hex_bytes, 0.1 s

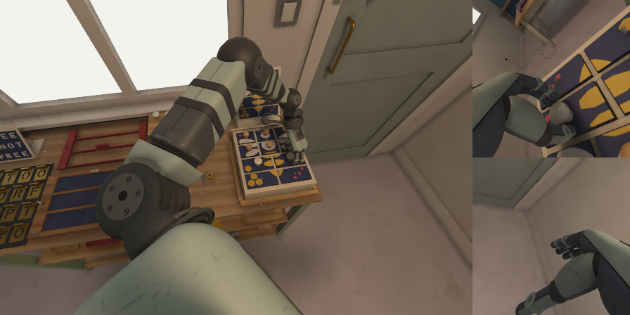R 517 356 -72, 0 100 0, 73 0 69, 81, tips 13 -10 103, 18 89 104, 3 90 105, -11 90 102. L 196 613 385, 0 100 -1, -43 1 90, 40, tips 13 -13 105, 20 -66 106, 5 -65 105, -8 -34 55. Base. Head 47 58. Camera 715, 0 85 52, 100 0 0

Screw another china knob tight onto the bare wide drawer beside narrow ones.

8008008008008008000008008008008008008008008008008008008008008008008007FE58581A800800800800800800800800800800800800800800800800800
